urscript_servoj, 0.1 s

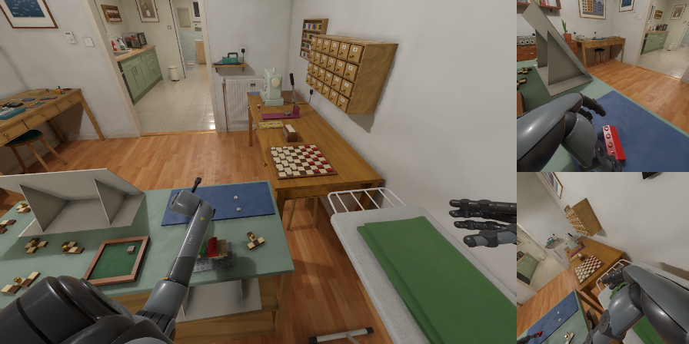R joints 11 70 3 114 -80 56 -122, 505 -163 397, -2 88 -47, 96 -11 -25, 96, tips 17 -13 122, 29 106 124, 6 107 125, -18 107 121. L joints 4 11 23 87 -23 -62 101, 509 592 54, 57 7 -82, 24 -97 8, 53, tips 16 1 123, 28 -94 125, 6 -44 75, -13 -40 66. Torso joints 694. Camera 125 43 683, 69 39 -60, 49 -87 0
servoj([0.1881, 1.2213, 0.0528, 1.9894, -1.3948, 0.9814, -2.1212]) # right
rq_move(0) # right
set_thumb([0.017, -0.013, 0.122]) # right
set_index([0.029, 0.106, 0.124]) # right
set_middle([0.006, 0.107, 0.125]) # right
set_ring([-0.018, 0.107, 0.121]) # right
servoj([0.0674, 0.1998, 0.4089, 1.5185, -0.4059, -1.0774, 1.7703]) # left
rq_move(114) # left
set_thumb([0.016, 0.001, 0.123]) # left
set_index([0.028, -0.094, 0.125]) # left
set_middle([0.006, -0.044, 0.075]) # left
set_ring([-0.013, -0.040, 0.066]) # left
set_torso([0.694])

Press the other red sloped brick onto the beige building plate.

servoj([0.1864, 1.2216, 0.0543, 1.9909, -1.3949, 0.9811, -2.1209]) # right
servoj([0.0777, 0.2089, 0.3848, 1.4368, -0.4327, -1.0290, 1.8369]) # left
set_thumb([0.016, 0.001, 0.124]) # left
set_index([0.027, -0.094, 0.125]) # left
set_middle([0.006, -0.043, 0.075]) # left
